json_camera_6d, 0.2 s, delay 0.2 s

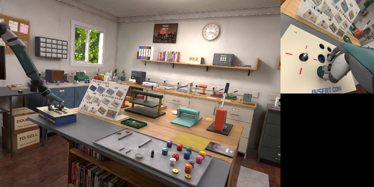R -589 126 1291, -9 98 15, 92 2 39, 10, tips 18 29 107, 18 62 109, 7 45 63. Base. Camera 452, 9 -98 -16
{"arm": {"position": [-0.589, 0.126, 1.291], "rotation": [-0.382, -0.175, 0.907, 0.920, 0.023, 0.392], "gripper": 0.010, "thumb": [0.018, 0.029, 0.107], "index": [0.018, 0.062, 0.109], "middle": [0.007, 0.045, 0.063]}, "base": [0.000, 0.000, 0.000]}

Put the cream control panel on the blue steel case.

{"arm": {"position": [-0.589, 0.128, 1.292], "rotation": [-0.381, -0.174, 0.908, 0.920, 0.022, 0.391], "gripper": 0.000, "thumb": [0.018, 0.040, 0.101], "index": [0.020, 0.049, 0.102], "middle": [0.007, 0.045, 0.063]}, "base": [0.000, 0.000, 0.000]}
